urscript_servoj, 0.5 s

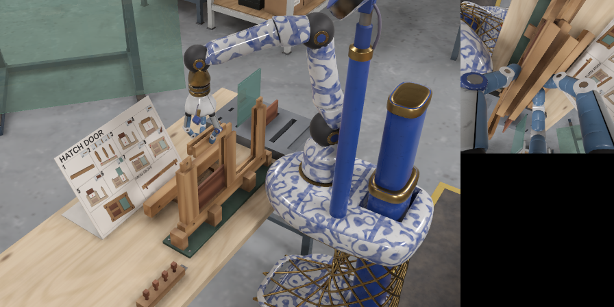R joints -48 5 -5 100 1 75 44, 358 268 298, -3 1 -100, 100 -2 -3, 25, tips 0 -32 147, 8 10 142, -13 10 143. Torso joints 511. Base. Camera -423 1317 1286, 42 -65 -63, -84 -54 0
servoj([-0.8399, 0.0858, -0.0894, 1.7471, 0.0230, 1.3135, 0.7661])
rq_move(210)
set_thumb([0.000, -0.032, 0.147])
set_index([0.008, 0.010, 0.142])
set_middle([-0.013, 0.010, 0.143])
set_torso([0.511])
set_base([0.000, 0.000, 0.0000])

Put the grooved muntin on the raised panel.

servoj([-0.8302, 0.0829, -0.0898, 1.8197, 0.0355, 1.2270, 0.7495])
rq_move(238)
set_thumb([0.000, -0.007, 0.136])
set_index([0.014, -0.005, 0.140])
set_middle([-0.017, -0.003, 0.141])
